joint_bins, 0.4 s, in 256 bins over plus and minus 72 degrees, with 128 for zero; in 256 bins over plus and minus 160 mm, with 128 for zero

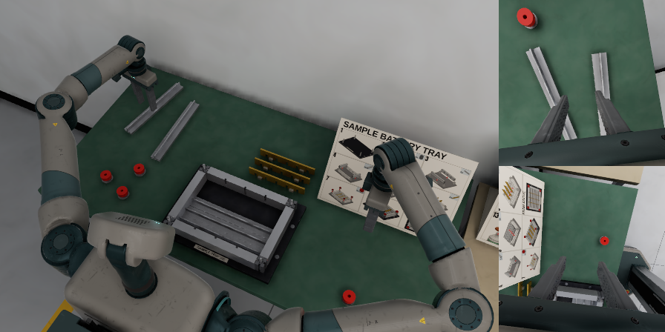R joints 118 63 -94 110 -70 105 -40, 506 -378 326, 0 0 -100, -100 0 0, 60. L joints 97 46 -105 56 -81 85 -1, 729 512 129, 0 0 -100, 17 99 0, 52. Torso joints 668. Base. Camera -188 -410 1455, 51 28 -81, 45 -89 -3

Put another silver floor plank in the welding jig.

128 129 128 129 128 128 128 120 129 129 128 130 128 128 129 103 128 183 165 128
